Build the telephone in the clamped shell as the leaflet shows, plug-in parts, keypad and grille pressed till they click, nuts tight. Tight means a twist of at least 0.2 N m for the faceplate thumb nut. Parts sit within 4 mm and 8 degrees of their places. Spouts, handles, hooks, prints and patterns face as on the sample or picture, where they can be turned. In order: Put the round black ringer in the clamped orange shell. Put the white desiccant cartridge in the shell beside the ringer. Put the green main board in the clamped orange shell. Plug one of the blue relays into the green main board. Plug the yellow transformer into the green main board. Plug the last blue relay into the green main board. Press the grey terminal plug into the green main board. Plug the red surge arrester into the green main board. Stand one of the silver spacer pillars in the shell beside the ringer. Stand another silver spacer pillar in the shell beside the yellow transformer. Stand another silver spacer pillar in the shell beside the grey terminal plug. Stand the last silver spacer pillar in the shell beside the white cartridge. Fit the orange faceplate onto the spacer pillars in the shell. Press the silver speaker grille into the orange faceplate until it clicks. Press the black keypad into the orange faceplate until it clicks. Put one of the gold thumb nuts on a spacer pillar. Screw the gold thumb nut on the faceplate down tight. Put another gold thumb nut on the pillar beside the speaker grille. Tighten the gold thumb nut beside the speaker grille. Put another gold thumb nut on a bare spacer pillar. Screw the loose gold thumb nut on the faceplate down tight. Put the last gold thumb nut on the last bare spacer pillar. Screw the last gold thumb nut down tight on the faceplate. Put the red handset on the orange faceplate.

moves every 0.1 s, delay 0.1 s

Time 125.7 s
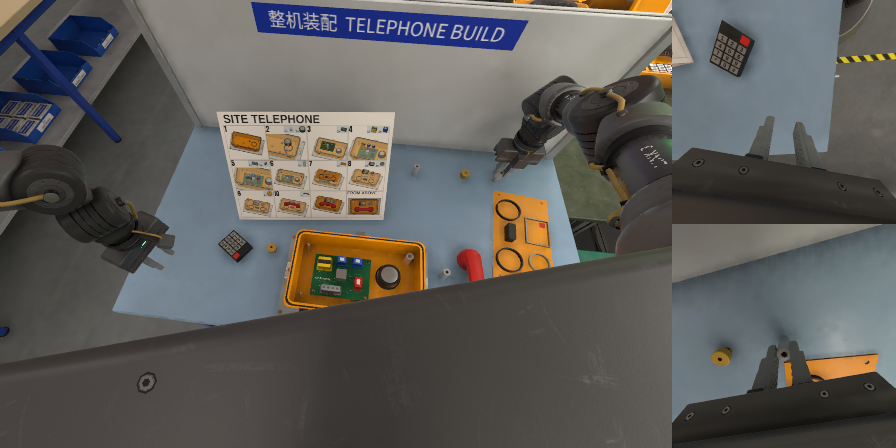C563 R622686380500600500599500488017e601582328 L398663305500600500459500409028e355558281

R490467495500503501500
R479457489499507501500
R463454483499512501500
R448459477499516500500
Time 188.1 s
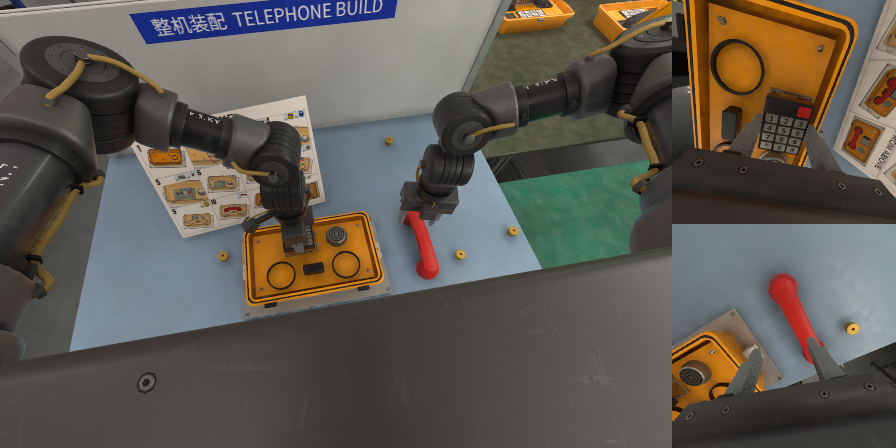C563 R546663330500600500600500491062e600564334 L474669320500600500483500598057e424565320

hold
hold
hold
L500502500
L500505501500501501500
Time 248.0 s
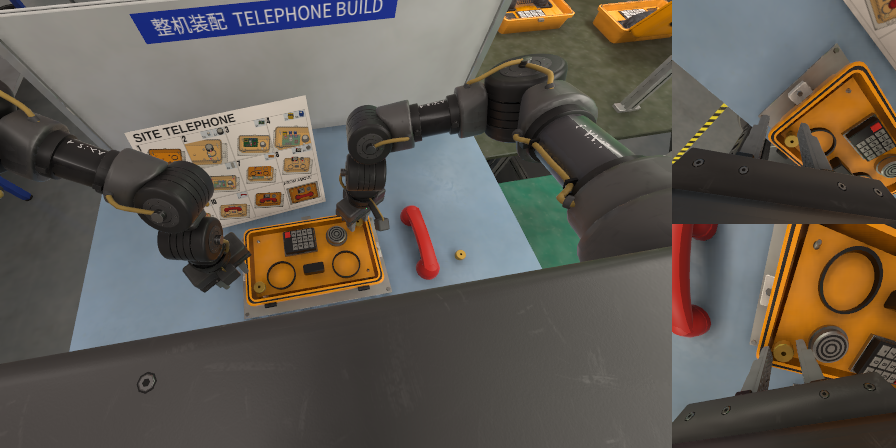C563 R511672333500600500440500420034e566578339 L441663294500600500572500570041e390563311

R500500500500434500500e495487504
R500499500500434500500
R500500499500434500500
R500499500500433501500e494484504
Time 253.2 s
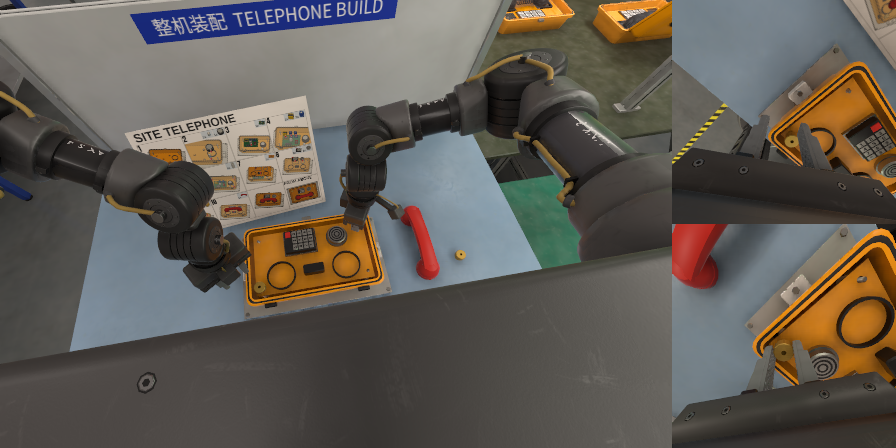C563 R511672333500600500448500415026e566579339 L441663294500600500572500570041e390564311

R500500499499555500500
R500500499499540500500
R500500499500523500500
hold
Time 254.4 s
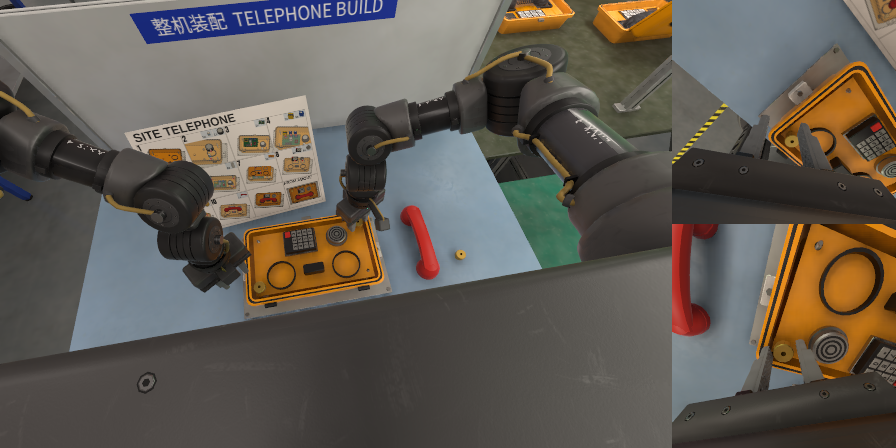C563 R511672333500600500441500419034e565575340 L441663294500600500572500570041e390563311

R500500500500433500500e494485504
R500500500500433500500
R500500500500434500500
R500500500500434500500
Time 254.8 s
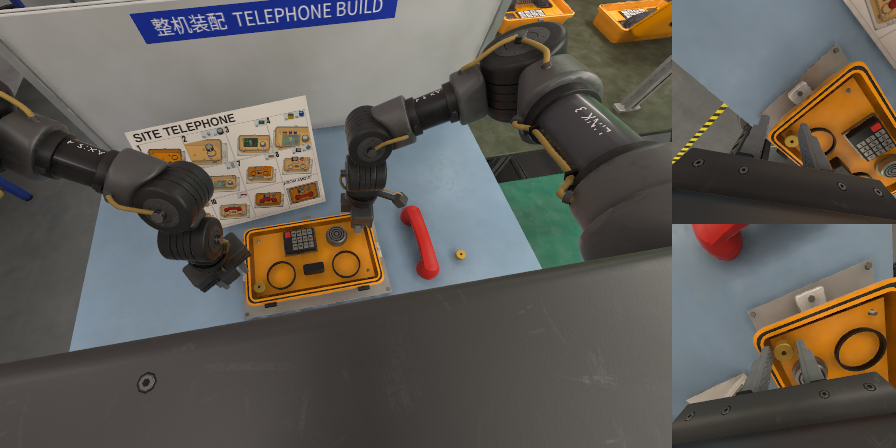C563 R511672333500600500524500403034e562570341 L441663294500600500572500570041e390563311

R500499500500433501500e493484503
R500499500500433501500
R500499500500433500500
R501500499500434500500e496493501
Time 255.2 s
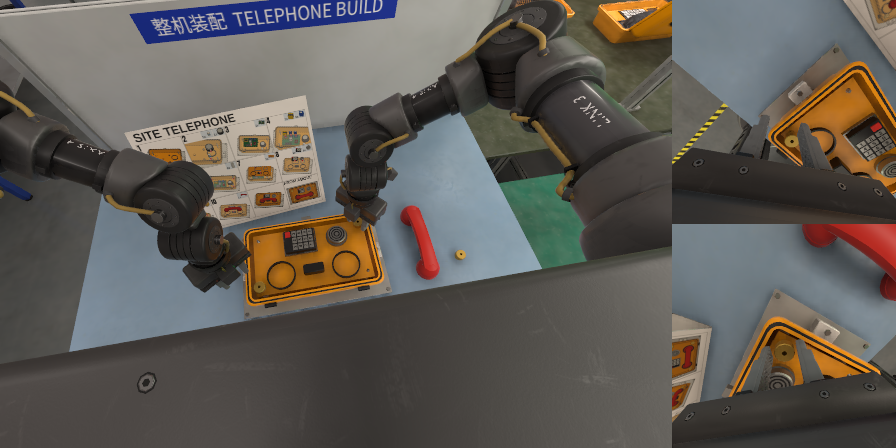C563 R511672333500600500591500458034e559565342 L441663294500600500572500570041e390563311

R500500500501433500500
R500500500500434500500e501501500
R500500500500434500500
R500500500500433500500e504502500
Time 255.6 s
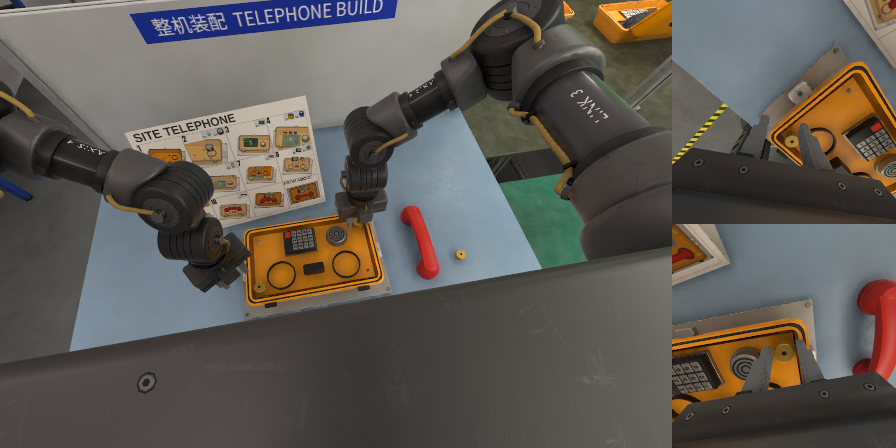C563 R511672333500600500594500533034e557563343 L441663294500600500572500570041e390563311

R500500500500433501500
R500500500500433501500e504501500
R500500500500433500500
R500500500500434500500e503502500
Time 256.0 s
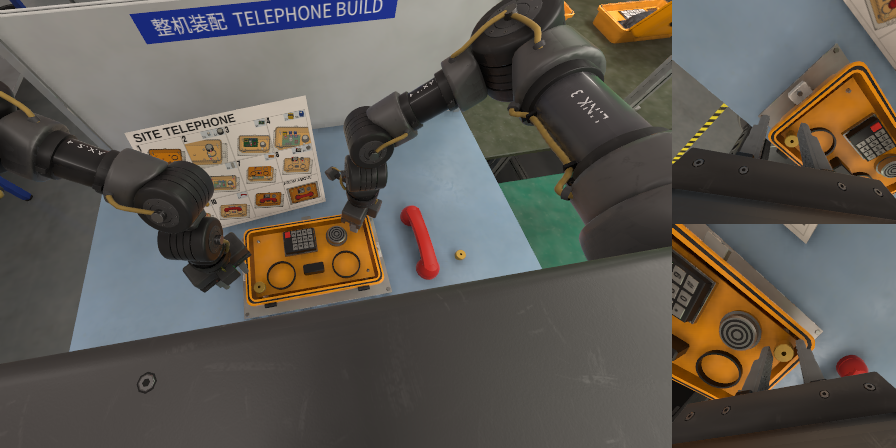C563 R511672333500600500523500597034e558563343 L441663295500600500572500570041e390563311

R500500500500433500500
R501500500500434501500e505502500
R500499500500434501500e500499500
R500499500500436500500
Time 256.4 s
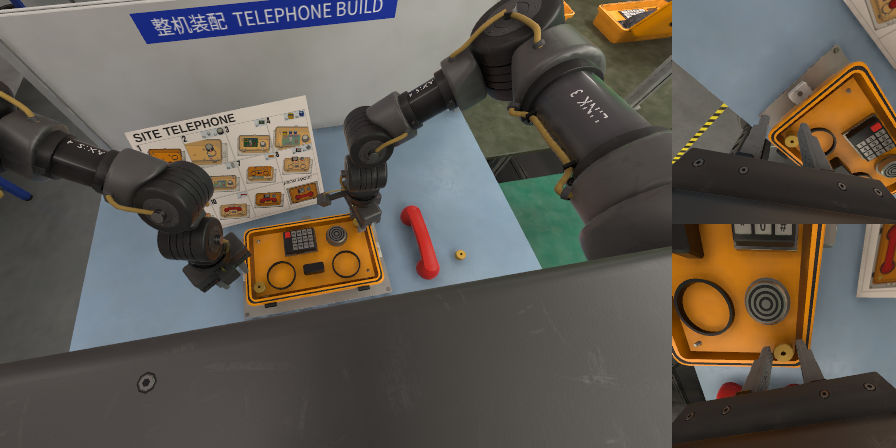C563 R511672333500600499439500580034e558563343 L441663294500600500572500570041e390563311

R500500500501446500500
R500500500501459500500
R500500499500477500500
R500499499500490500500
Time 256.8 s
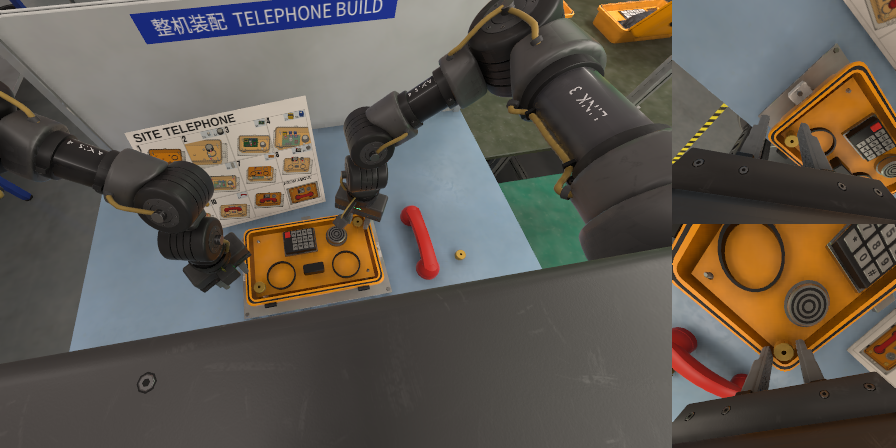C563 R511672333500600500403500525034e556561343 L441663294500600500572500570041e390564311

hold
R500500500
hold
R500500500500507500487
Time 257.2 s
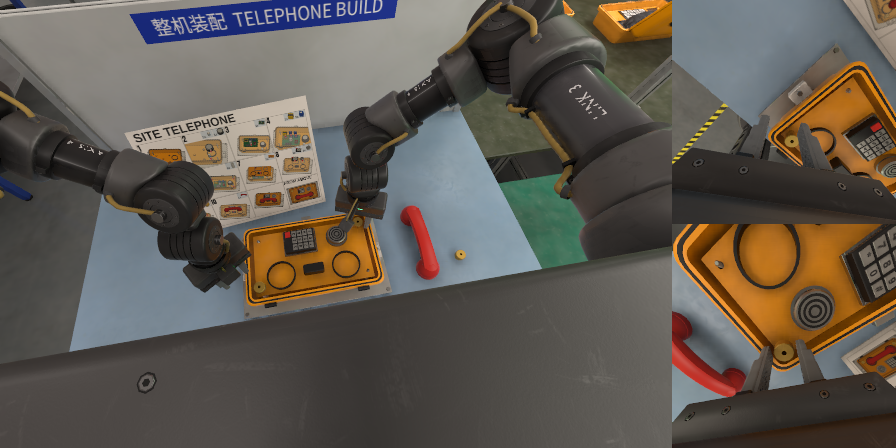C563 R511672333500600500402500521034e555561343 L441663294500600500572500570041e390563311

R500500500500519500500
R500500500499535500500
R500500500499551500500
R500500500500562500500
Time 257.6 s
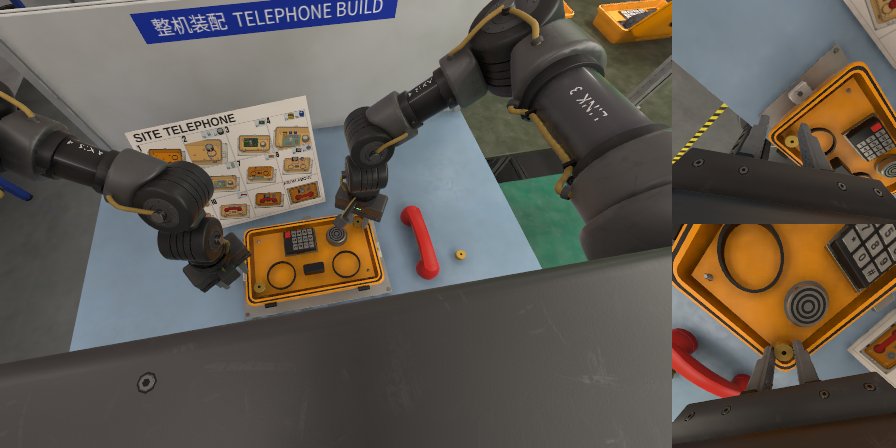C563 R511672333500600500413500550026e558563343 L441663294500600500572500570041e390563311

R500500500500566500500
R500500500500567500500
R500500500500567500500e507511498
R500500500500567500500
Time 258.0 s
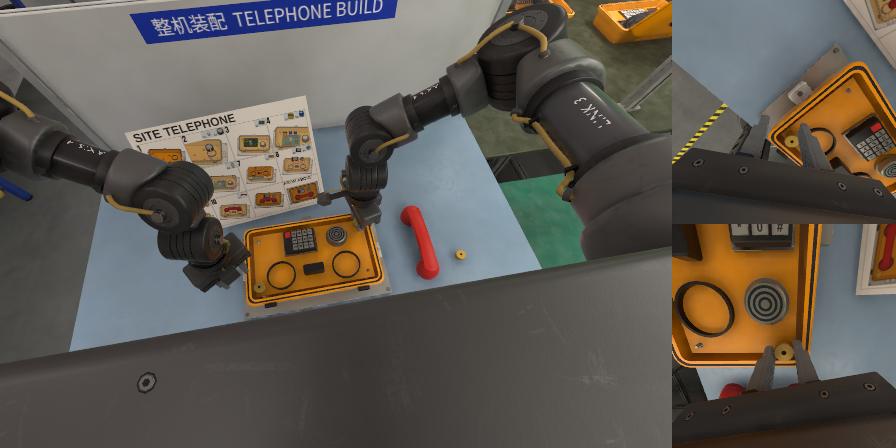C563 R511672333500600500482500598026e562569342 L441663294500600500572500570041e390563311

R500500500500566500500
R500500500500567500500
R500500500499566500500
R500500500499567500500
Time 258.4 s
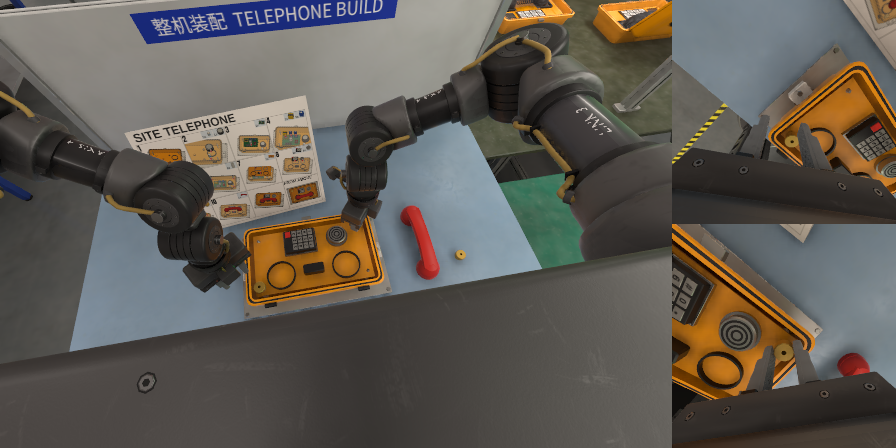C563 R511672332500600500565500576026e564574340 L441663294500600500572500570041e390563311

R500500500500567500500
R500500500500566500500e504510497
R500500500500567500500e500503499
R500500500500567500500e500500500
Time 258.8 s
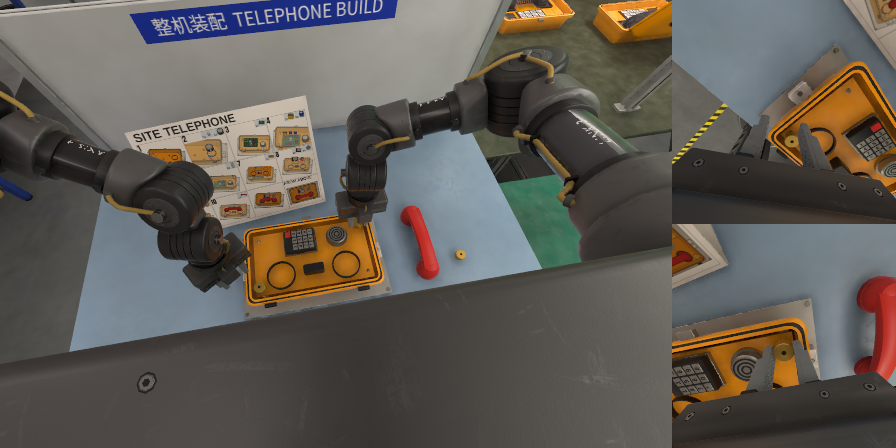C563 R511672333500600500600500498026e566578339 L441663294500600500572500570041e390563311

R500500500500567500500e500500500
R500500500500567500500e499500500
R500500500500566500500
R500500500499566500500e499497501
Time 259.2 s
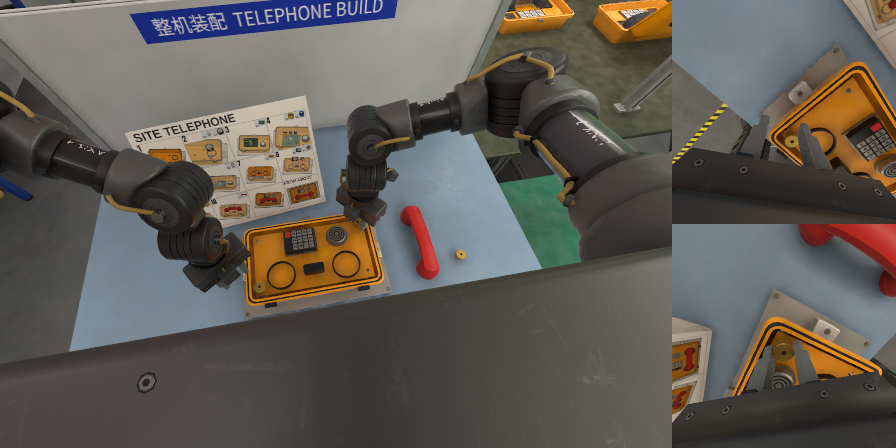C563 R511672333500600500570500428026e566578339 L441663294500600500572500570041e390563311

R500500500499567500500
R500500500499567500500e499497501
R500500500499567500500e500500500
R500500500499567500500
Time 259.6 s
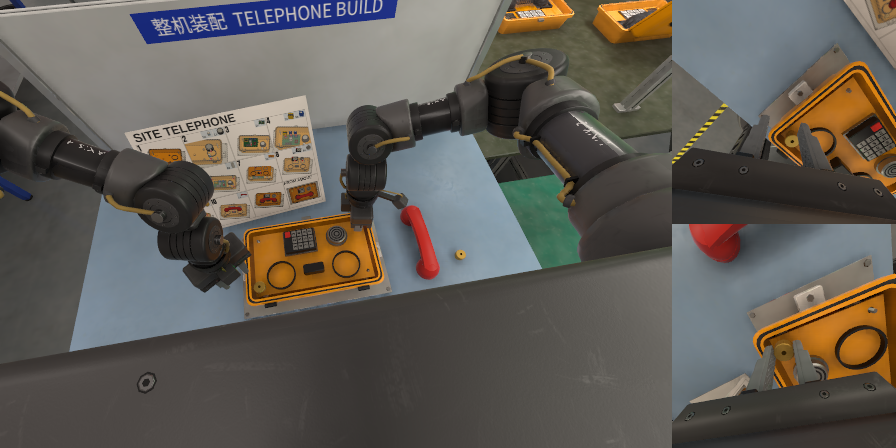C563 R511672333500600500478500402026e566578339 L441663295500600500572500570041e390563311

R500500500499567500500e500500500
R500500500500560500500
R500500500500548500500e500500500
R500500500500532500500
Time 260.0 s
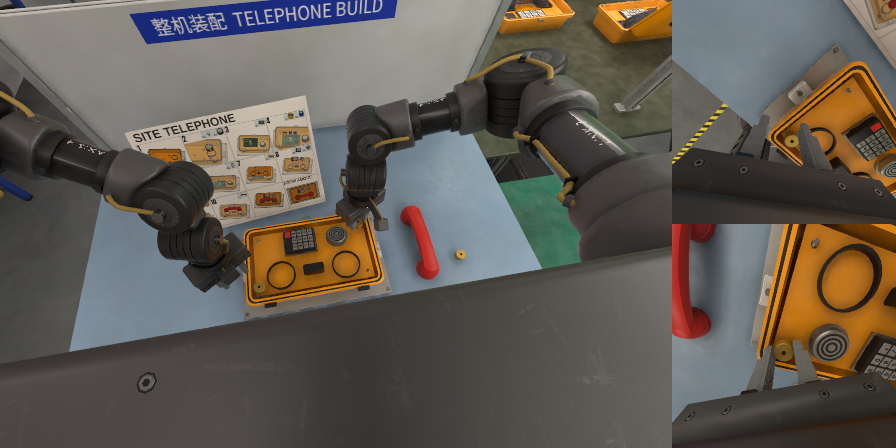C563 R511672333500600500413500451026e566579339 L441663295500600500572500570041e390563311

R500500500500516500500
hold
hold
hold
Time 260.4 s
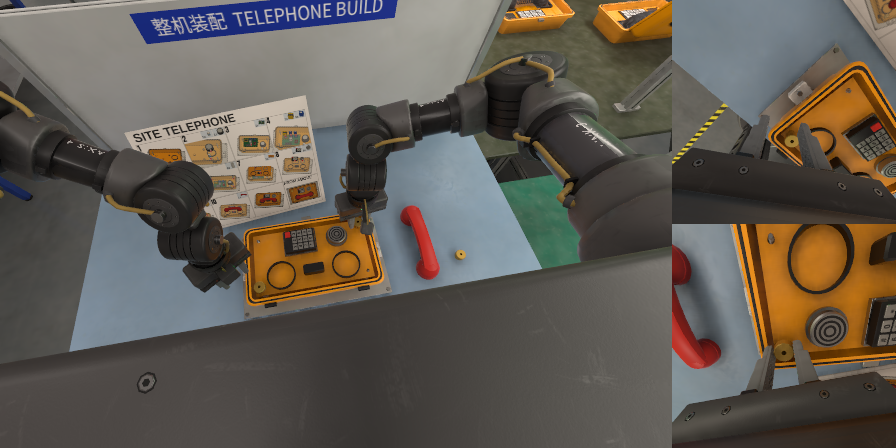C563 R511672333500600500405500470026e566579339 L441663295500600500572500570041e390563311

R500500500500490500510
R500500500500477500508
R500500500500459500500
R500500499500445500500e495490503
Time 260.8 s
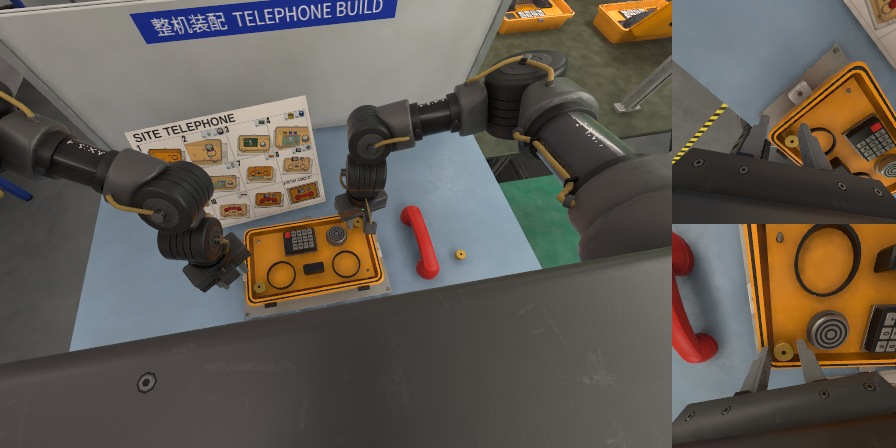C563 R511672333500600500409500458036e566579339 L441663294500600500572500570041e390563311

R500500499500436500500
R500500500500433500500e493486504
R500500500500434500500
R500499500500434500500e492484504
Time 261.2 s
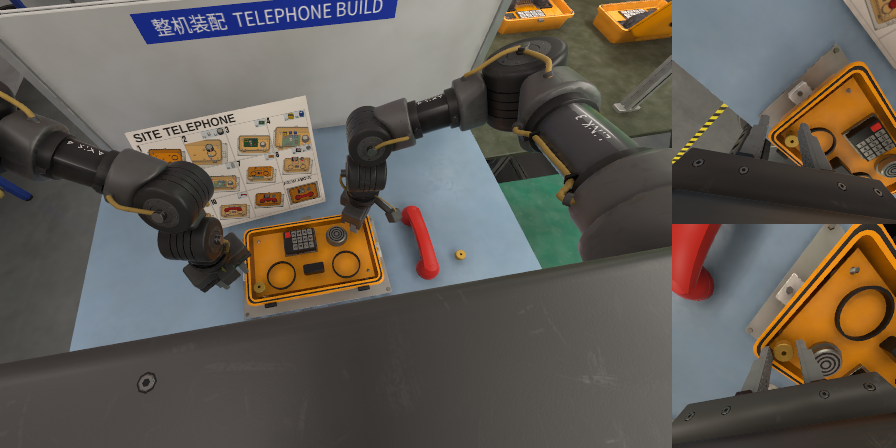C563 R511673333500600500477500403034e564573341 L441663294500600500572500570041e390564311

R500499500500434500500
R500499501500433500500
R500500499500433500500e492485503
R500500500500433501500
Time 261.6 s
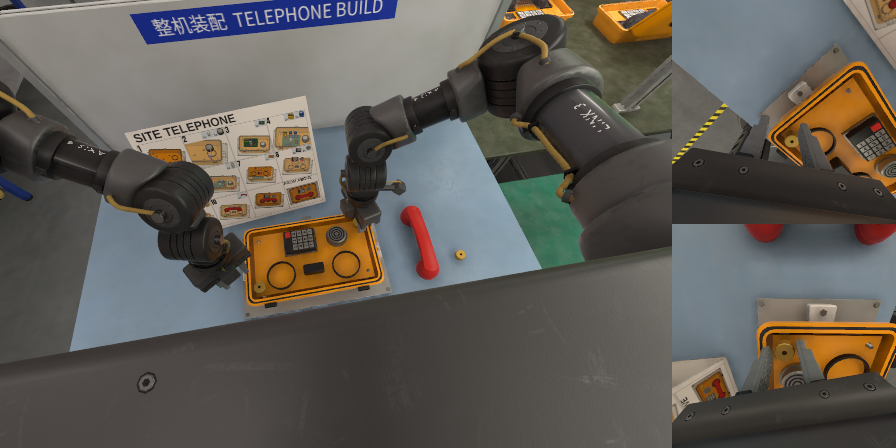C563 R511673333500600500560499420034e560568342 L441663294500600500572500570041e390564311

R500500500500433501500
R500500500500434500500
R500499500500433500500e496494501
R500499500500433500500e499500500
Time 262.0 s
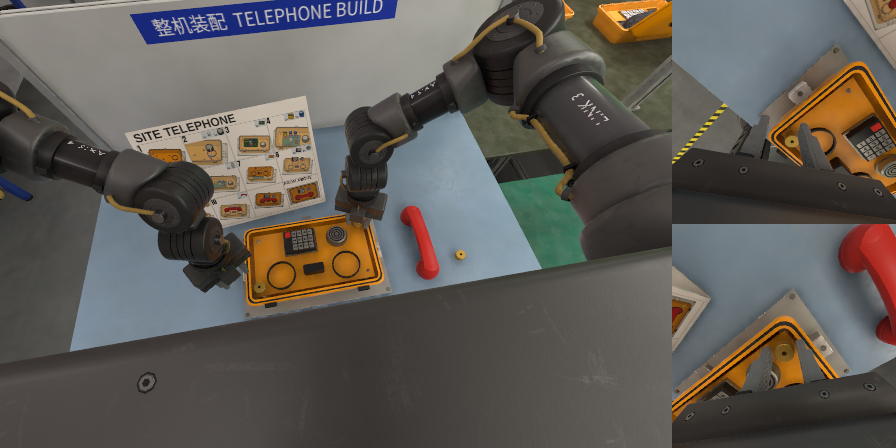C563 R511673333500600499599500485034e558564342 L441663294500600500572500570041e390564311

R500500499500434501500
R500500500500433501500e501500500
R500500500501433501500e501500500
R500500500501433500500e502502500
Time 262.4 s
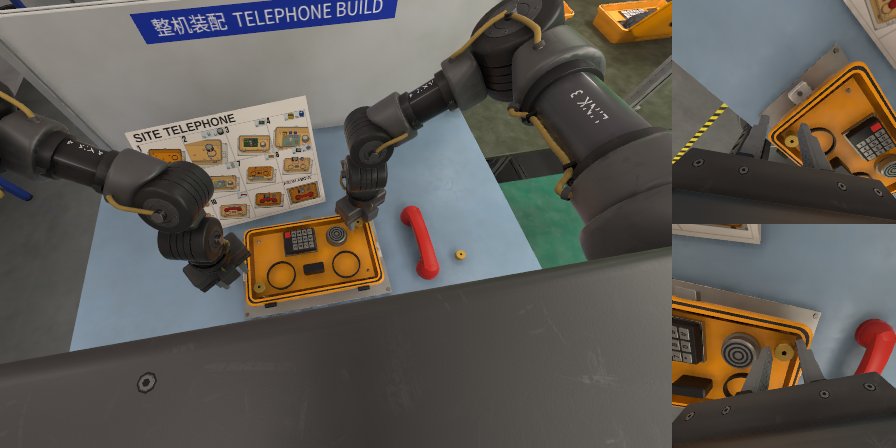C563 R511672333500600499574501567034e558563343 L441663294500600500572500570041e390564311

R500500500500434500500e500500500
R500500500500433500500e501501500
R500500500500433500500e500499500
R500500499500436500500e500500500
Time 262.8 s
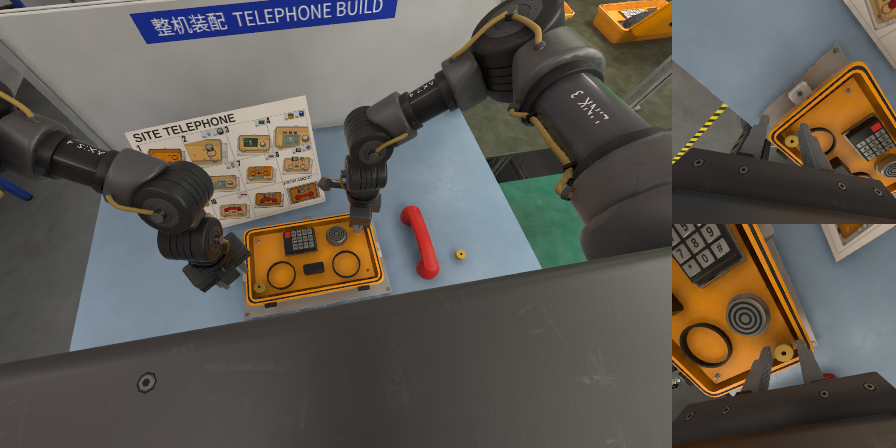C563 R511672333500600500484500599034e558564343 L441663294500600500572500570041e390563311

R500500500500448500500e502501500
R500500500500463500500
R501500500500480500500
R500499500
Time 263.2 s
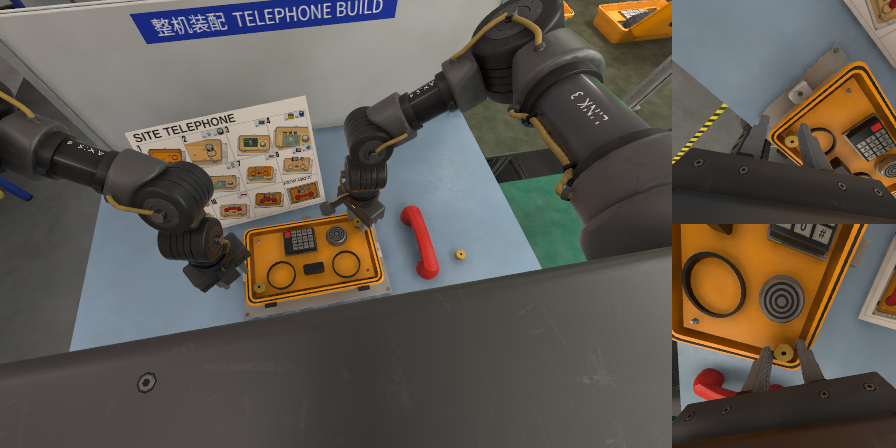C563 R511672333500600500429500570034e558564343 L441663294500600500572500570041e390564311

hold
R500500500500500500500
hold
hold
R500500500500507500482
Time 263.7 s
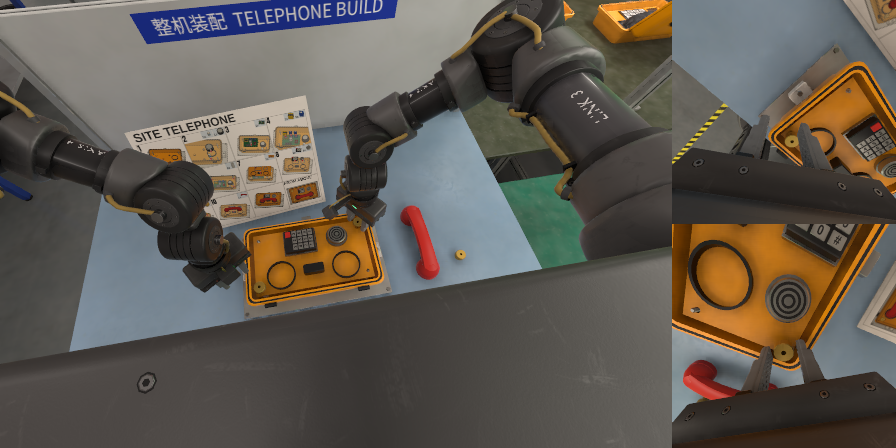C563 R511673333500600500426500567034e558564343 L441663294500600500572500570041e390564311

R500500500500518500500
R500500500500536500500
R500500500500553500500
R500500500500562500500
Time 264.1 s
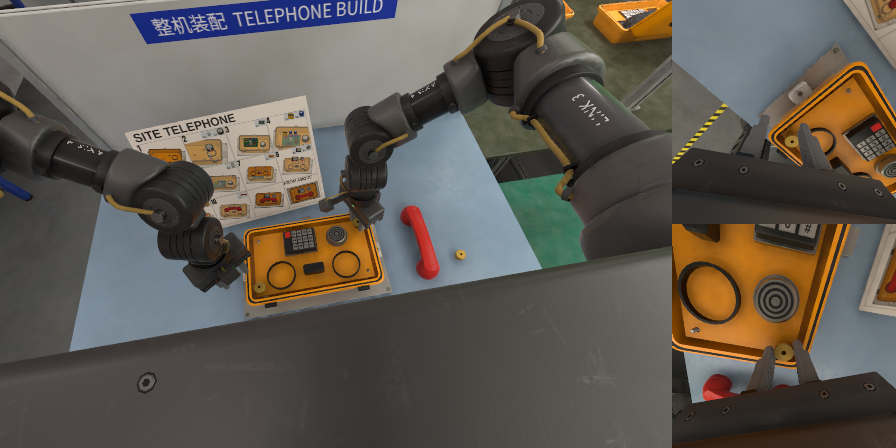C563 R511673333500600499460501592026e560567342 L441663294500600500572500570041e390564311

R500500500500565500500
R499500500500566500500
R499500500500566500500
R499500500500565500500e505512497
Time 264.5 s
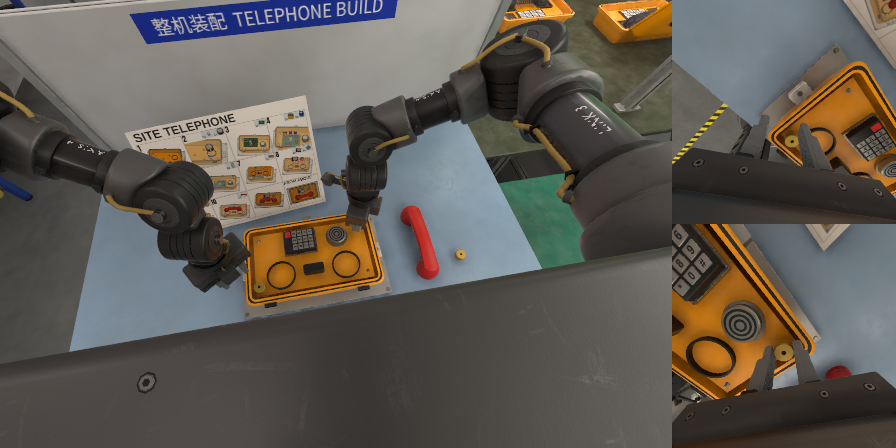C563 R511673333500600500545500589026e564573341 L441663294500600500572500570041e390563311

R499500500500565500500
R500500500500565500500
R500500500500565500500
R500500500500566500500e503509497
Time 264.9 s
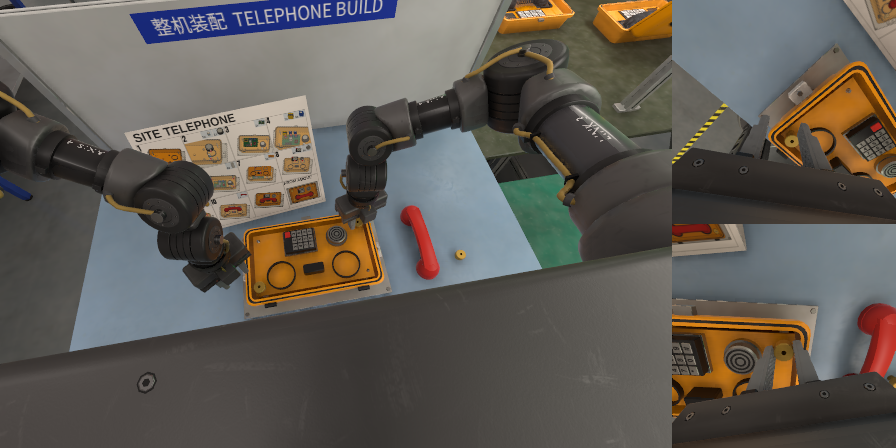C563 R511673332500600500594500534026e565576340 L441663294500600500572500570041e390563311

R500500500499563500500e499500500
R500500500499549500500
R500500500499533500500
R500500500500524500500
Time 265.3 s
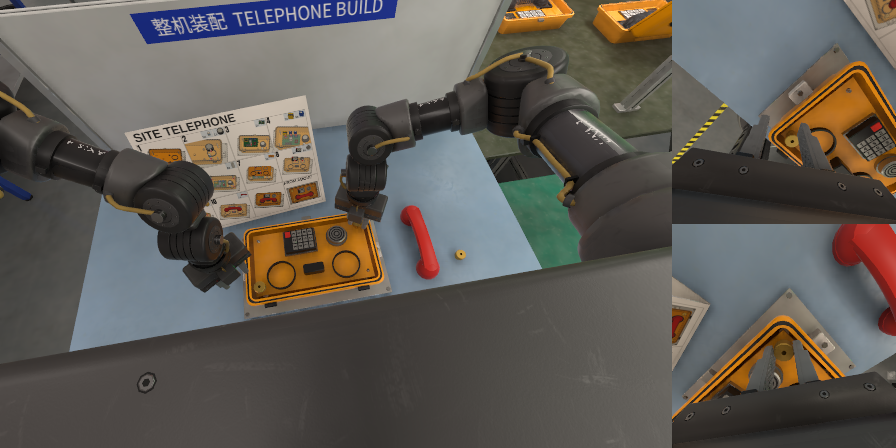C563 R511673333500600500592500462026e566578340 L441663295500600500572500570041e390564311

R500500500500523500500
R500500500500524500500e499499500
R500500500500524500500e496491503
R500500500500524500500
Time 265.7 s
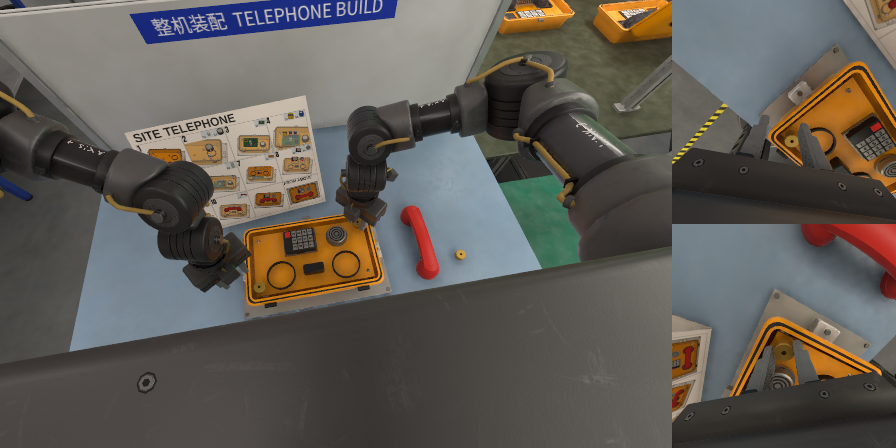C563 R511673333500600500576500435026e566579339 L441663295500600500572500570041e390564311

R500500500500523500500
R500500500500524500500
R500500500500524500500
R500500500500524500500
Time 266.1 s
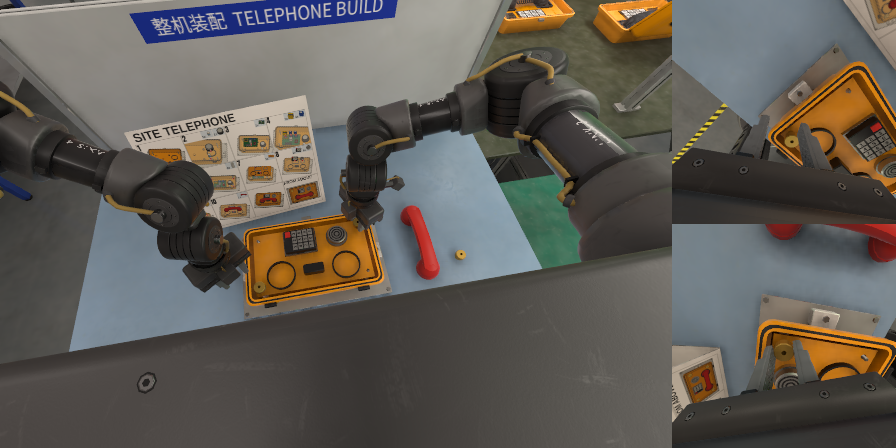C563 R511672332500600500549500413026e566579339 L441663294500600500572500570041e390563311

R500500500499523500500e499499500
R500500500500519500500e497493502
R500500500500513500500
R500500500500510500500
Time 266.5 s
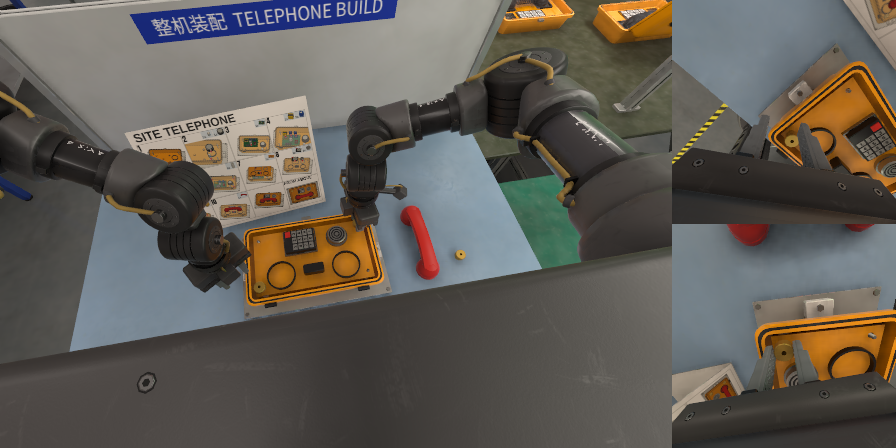C563 R511673333500600500527500404026e566578339 L441663295500600500572500570041e390564311

R500500500500499500500
hold
hold
hold
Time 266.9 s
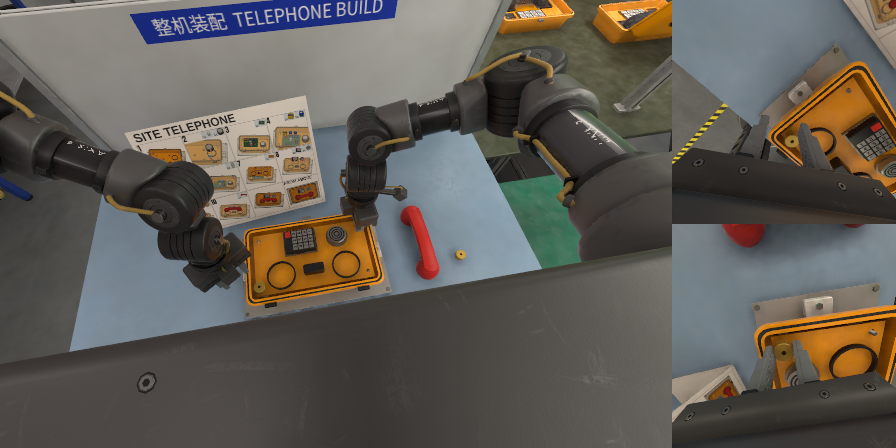C563 R511673333500600500526500403025e566578339 L441663294500600500572500570041e390564311

hold
R500500500500504500500
R500500500500509500500
R500500500500514500500
R500500500500514500500
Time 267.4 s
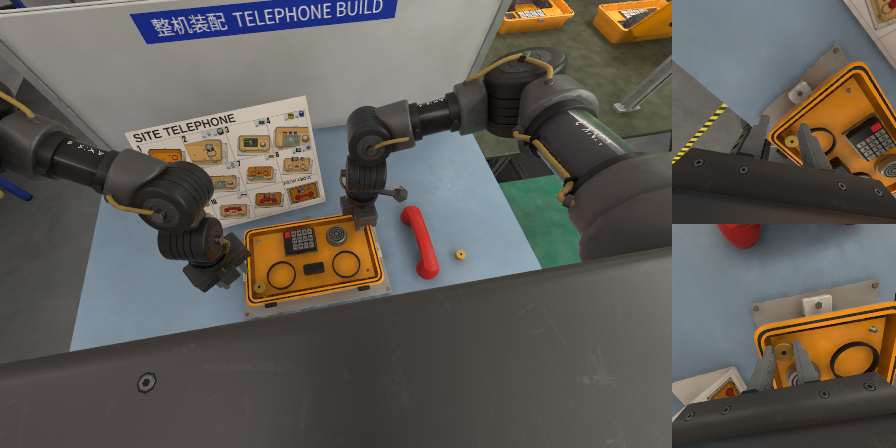C563 R511673333500600500520500402025e566578339 L441663294500600500572500570041e390564311

R500500500500510500500
hold
R500500500500503500500
hold
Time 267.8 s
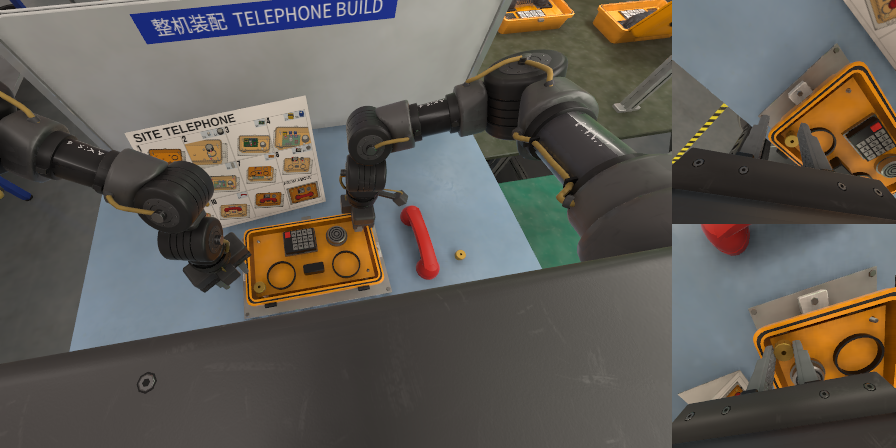C563 R511673333500600500510500401026e566579339 L441663294500600500572500570041e390564311

hold
R500500500500502500517
hold
hold
hold
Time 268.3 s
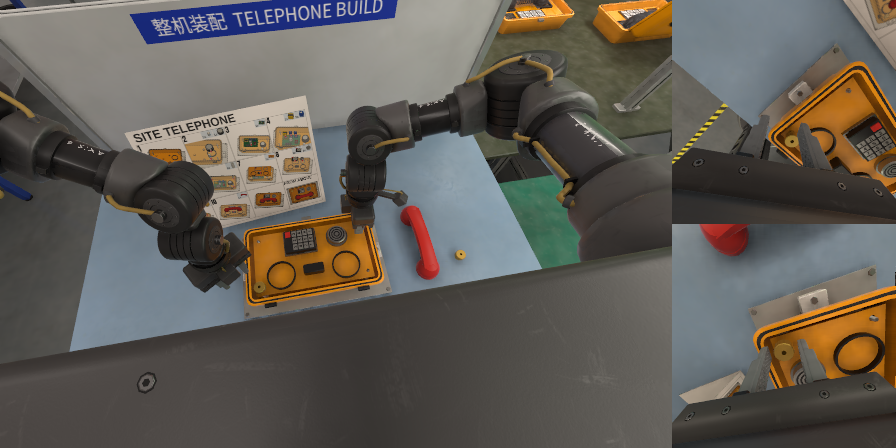C563 R511673333500600500509500400043e566579339 L441663294500600500572500570041e390564311

hold
hold
R500492500500499500500
R503485499500497500500e501482505
R514477497500492500500e510471507
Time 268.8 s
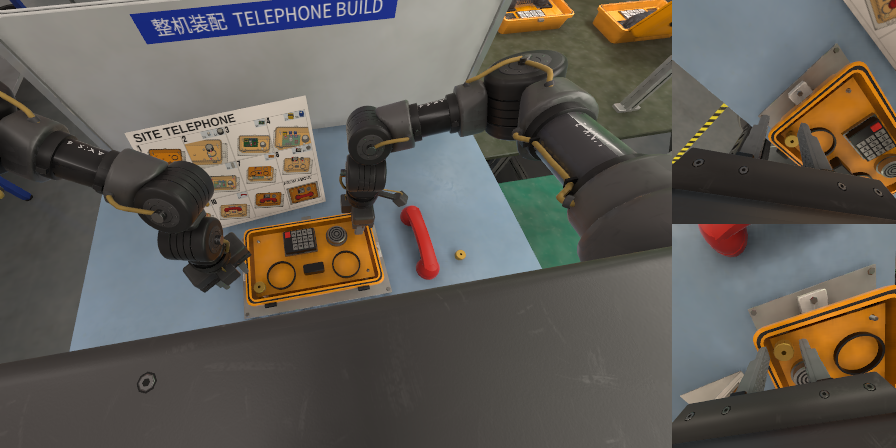C563 R511671333500600500509500400043e566577340 L441663294500600500572500570041e390564311

R529475493500486500500e525469505
R547480489500479500500
R561489486500473500500
R569497485500469500500
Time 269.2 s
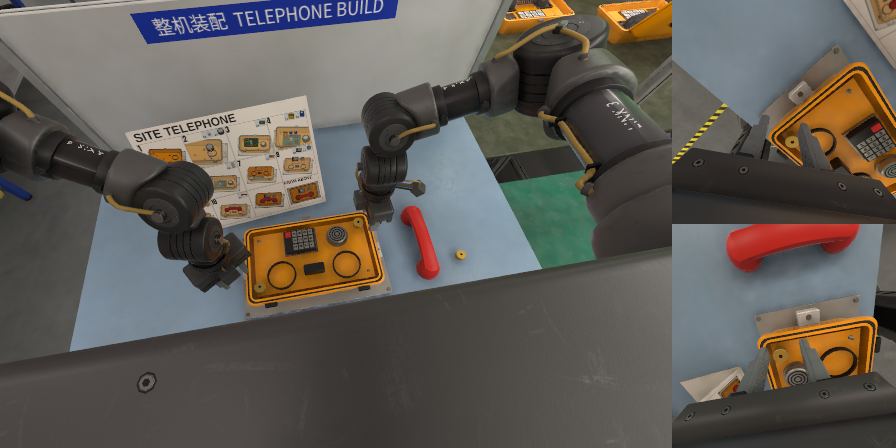C563 R521663331500600500526500403043e576568341 L441663294500600500572500570041e391564311

R570499485500468500500
R568501485500469500500
R567503484500469499500
R568508484500469499500
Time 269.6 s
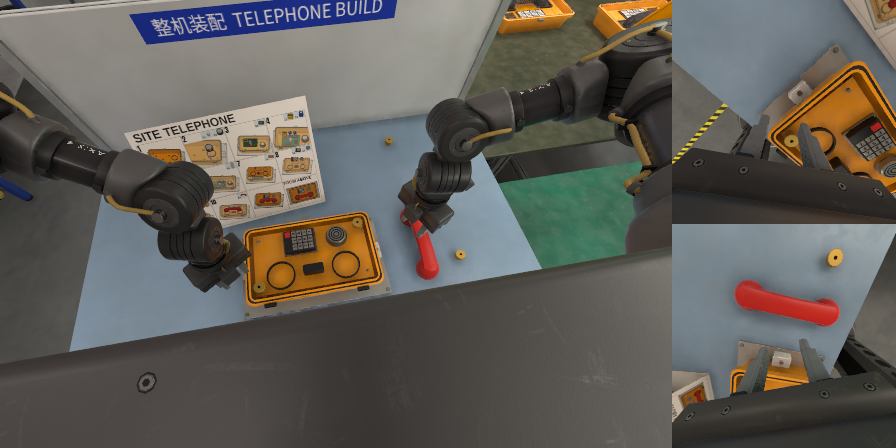C563 R547663325499600501562501422043e601566333 L441663294500600500572500570041e390564311

R566513485500470500500
R559522487500473500500
R549529490500477500500
R532532494500484500500
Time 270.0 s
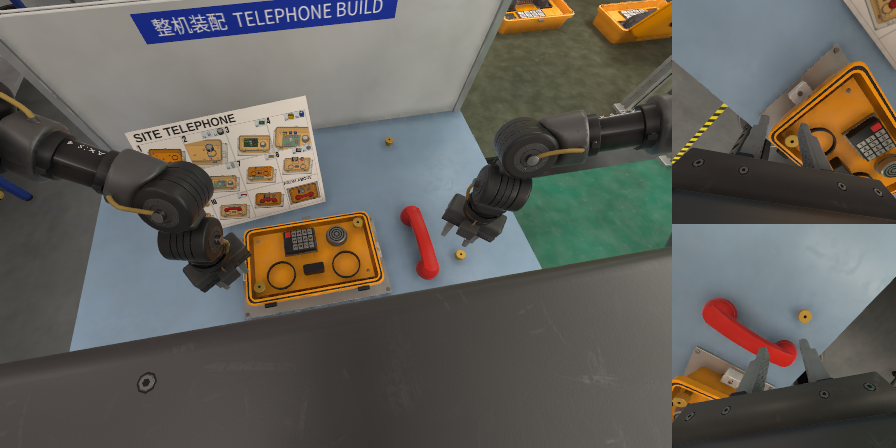C563 R574669319500600500589500455043e628568313 L441663295500600500572500570041e390564311

R519532497500491500500
R507526499500496500500
R502518500
R500509500
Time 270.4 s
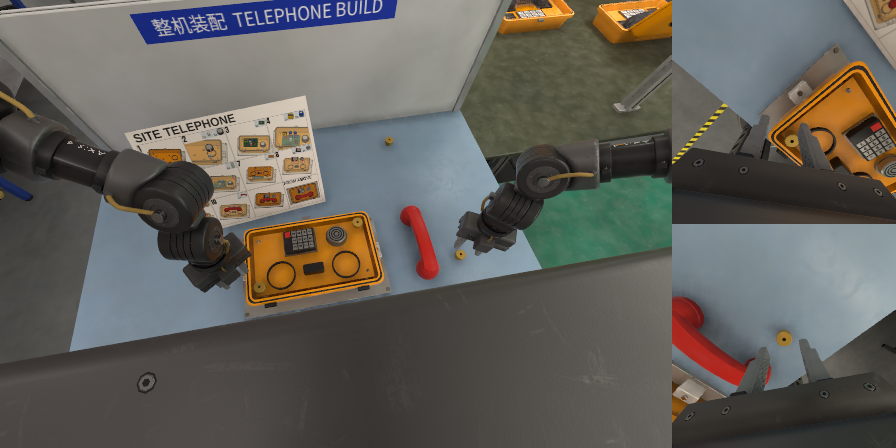C563 R582680317500600500594500466043e630573309 L441663294500600500572500570041e390564311

R500503500501500500500
hold
hold
hold
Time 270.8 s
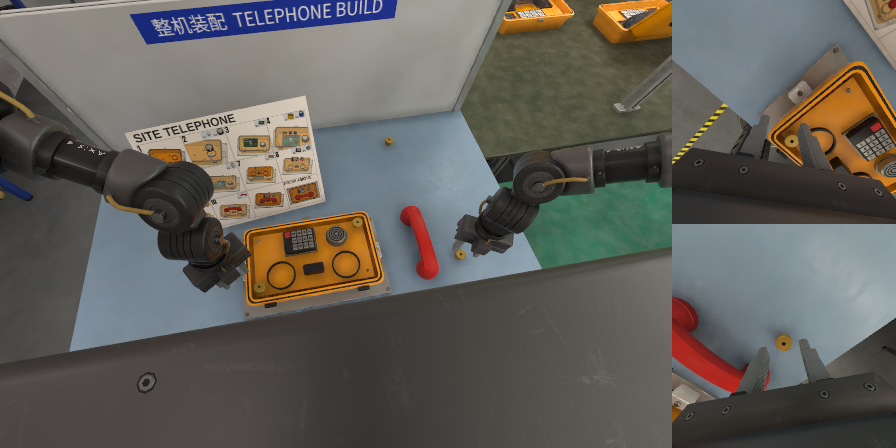C563 R582682317500600500594500466043e630573309 L441663295500600500572500570041e390564311

hold
R499504499
R499510498
R499516498
R499519499500500499500
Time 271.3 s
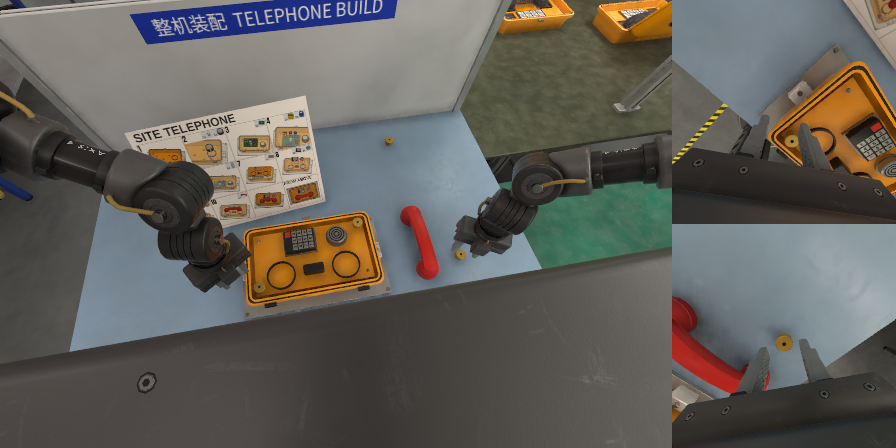C563 R582684317500600500594500466043e629575309 L441663294500600500572500570041e390564311

R499516500
R499511500e494504505
R500505500e497500503
Re499500501
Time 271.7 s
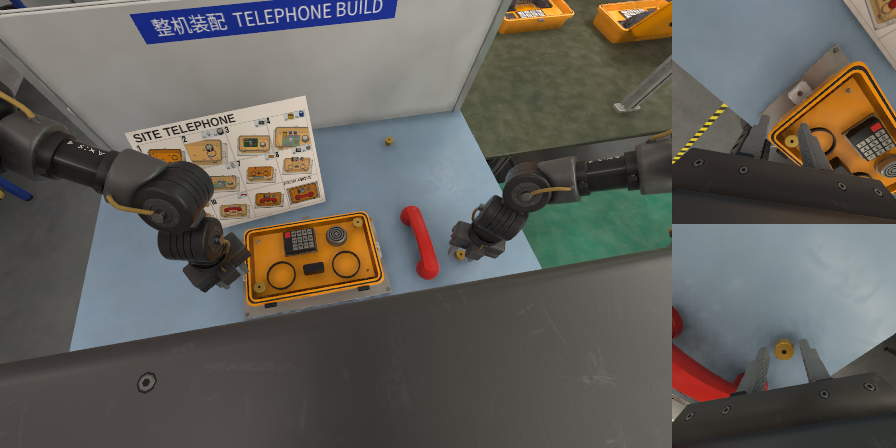C563 R581690317501600500594499466043e627578310 L441663294500600500572500570041e390564311

hold
hold
hold
R500500500500499500472
hold
